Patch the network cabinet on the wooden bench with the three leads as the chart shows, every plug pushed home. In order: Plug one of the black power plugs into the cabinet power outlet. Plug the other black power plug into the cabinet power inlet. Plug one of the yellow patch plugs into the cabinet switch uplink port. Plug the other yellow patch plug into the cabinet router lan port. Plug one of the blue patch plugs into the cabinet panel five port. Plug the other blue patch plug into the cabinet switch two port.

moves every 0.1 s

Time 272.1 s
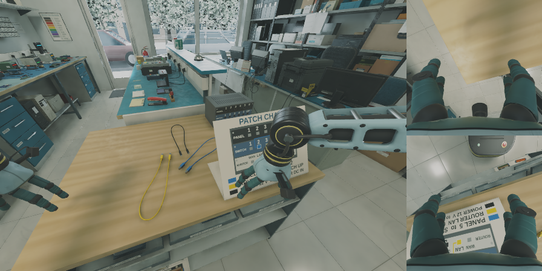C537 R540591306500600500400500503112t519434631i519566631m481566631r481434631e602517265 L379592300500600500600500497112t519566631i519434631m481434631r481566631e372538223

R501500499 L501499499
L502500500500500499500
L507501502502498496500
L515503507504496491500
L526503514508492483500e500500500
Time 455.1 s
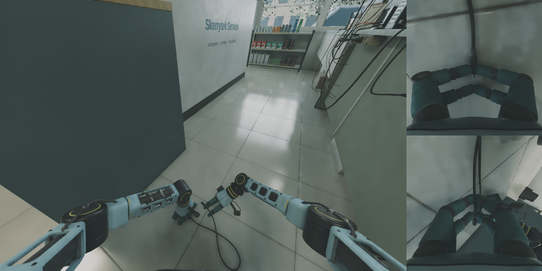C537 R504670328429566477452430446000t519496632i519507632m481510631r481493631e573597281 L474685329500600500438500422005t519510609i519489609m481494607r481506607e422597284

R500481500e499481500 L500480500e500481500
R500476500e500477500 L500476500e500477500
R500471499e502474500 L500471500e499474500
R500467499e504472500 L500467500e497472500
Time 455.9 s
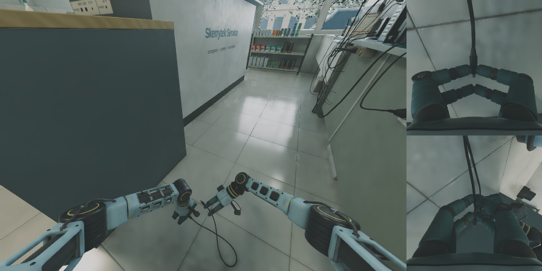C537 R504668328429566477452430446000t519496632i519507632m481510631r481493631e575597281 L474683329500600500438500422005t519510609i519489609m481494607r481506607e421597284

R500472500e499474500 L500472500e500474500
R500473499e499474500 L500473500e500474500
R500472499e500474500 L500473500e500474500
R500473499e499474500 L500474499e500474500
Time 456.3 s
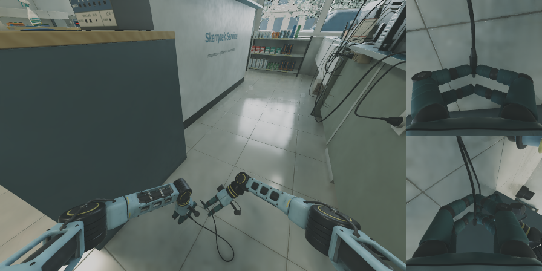C537 R504668328429566477452430446000t519496632i519507632m481510631r481493631e575596281 L474683329500600500438500422005t519510609i519489609m481494607r481506607e421597284

R500474500e498474500 L500474499e501474500
R500475500e497474500 L499474500e501474499
R500473500e498473500 L499473500e501474500
R500472499e499473500 L500473500e501473500
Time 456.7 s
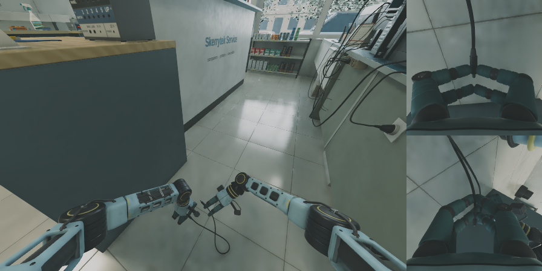C537 R504668328429566477452430446000t519496632i519507632m481510631r481493631e574597281 L474683329500600500438500422005t519510609i519489609m481494607r481506607e421597284

R500471499e500473500 L500471500e500473500
R500472499e499473500 L500472500e501473500
R500471500e499473500 L500471500e500473500
R500473500e499473500 L500473499e501473500
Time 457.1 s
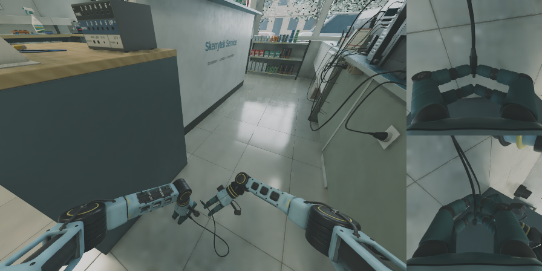C537 R504668328429566477452430446000t519496632i519507632m481510631r481493631e575597281 L474683329500600500438500422005t519510609i519489609m481494607r481506607e421597284

R500474500e498474500 L500474499e501474500
R500473500e499474500 L500473500e501474500
R500474499e498474500 L500474500e501474500
R500473499e499474500 L500473500e501474500
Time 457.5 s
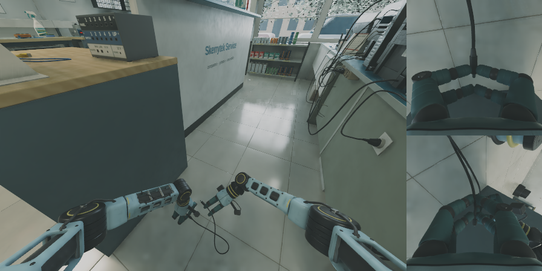C537 R504668328429566477452430446000t519496632i519507632m481510631r481493631e575597281 L474683329500600500438500422005t519510609i519489609m481494607r481506607e421597284

R500474499e498474500 L500474500e501474500
R500472500e499474500 L500473500e501474500
R500473500e498474500 L500474499e501474500
R500472500e499473500 L500472499e500474500
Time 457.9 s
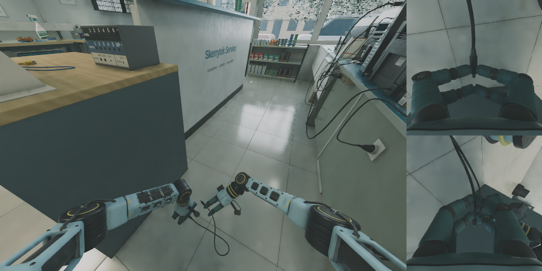C537 R504668328429566477452430446000t519496632i519507632m481510631r481493631e575597281 L474683329500600500438500422005t519510609i519489609m481494607r481506607e421597284

R500473499e499473500 L500472499e500474500
R500473499e499473500 L500473500e501474500
R500474499e498474500 L500474500e502474500
R500476500e496475500 L500476500e503474500
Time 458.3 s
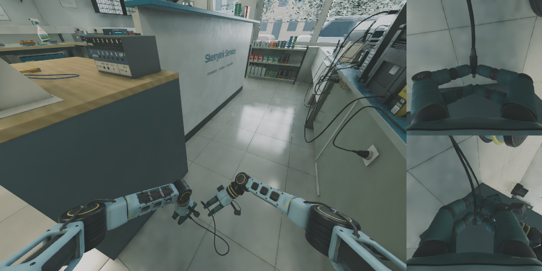C537 R504668328429566477452430446000t519496632i519507632m481510631r481493631e575597281 L474683329500600500438500422005t519510609i519489609m481494607r481506607e421597284

R500479500e493476500 L500479500e504475500
R500484499e494481500 L500484499e503481500
R500489499e496487500 L500489499e502488499
hold
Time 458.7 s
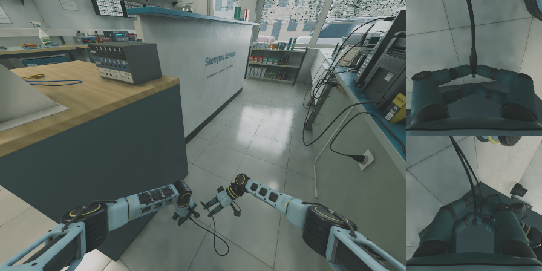C537 R504670328429566477452430446000t519496632i519507632m481510631r481493631e573597281 L474685329500600500438500422005t519510609i519489609m481494607r481506607e422597284

hold
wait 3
R500496500 L500497500
R500492500e499494501 L500493500e501493501
R500487500e499488500 L500488500e501488501
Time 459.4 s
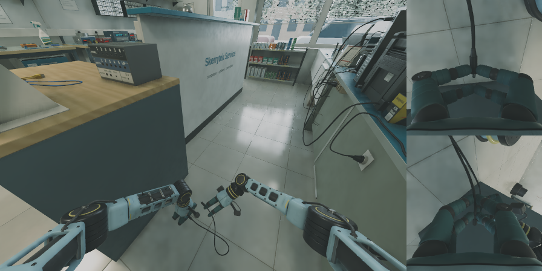C537 R504670328429566477452430446000t519496632i519507632m481510631r481493631e574596281 L474685329500600500438500422005t519510609i519489609m481494607r481506607e422597284

R500482499e498482500 L500482500e501482500
R500478499e498478500 L500478499e501478500
R500474499e500475500 L500473499e500475500
R500469499e502473500 L500469499e498473500
